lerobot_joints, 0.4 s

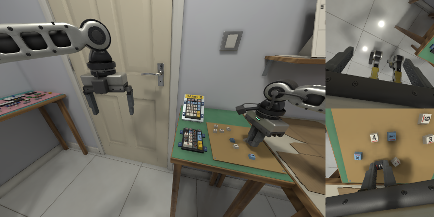R joints 109 66 -107 98 -83 89 -60, 441 -354 37, 0 0 -100, 100 1 0, 15. L joints 121 37 -101 92 115 -97 54, 447 164 172, 0 0 -100, 0 -100 0, 110. Torso joints 261. Base. Camera 131 0 355, 88 0 -48, 0 -100 0
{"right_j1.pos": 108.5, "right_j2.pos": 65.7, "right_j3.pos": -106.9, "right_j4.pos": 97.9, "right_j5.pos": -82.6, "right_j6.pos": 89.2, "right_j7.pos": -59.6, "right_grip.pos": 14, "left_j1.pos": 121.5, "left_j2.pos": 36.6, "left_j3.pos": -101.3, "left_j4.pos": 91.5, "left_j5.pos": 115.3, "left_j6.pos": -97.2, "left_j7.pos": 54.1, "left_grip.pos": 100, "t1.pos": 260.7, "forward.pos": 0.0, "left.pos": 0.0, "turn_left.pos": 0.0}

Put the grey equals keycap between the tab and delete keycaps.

{"right_j1.pos": 109.6, "right_j2.pos": 51.1, "right_j3.pos": -107.8, "right_j4.pos": 92.3, "right_j5.pos": -77.7, "right_j6.pos": 87.2, "right_j7.pos": -46.0, "right_grip.pos": 0, "left_j1.pos": 121.5, "left_j2.pos": 36.6, "left_j3.pos": -101.4, "left_j4.pos": 91.6, "left_j5.pos": 115.3, "left_j6.pos": -97.2, "left_j7.pos": 54.1, "left_grip.pos": 100, "t1.pos": 261.2, "forward.pos": 0.1, "left.pos": 0.1, "turn_left.pos": 0.0}
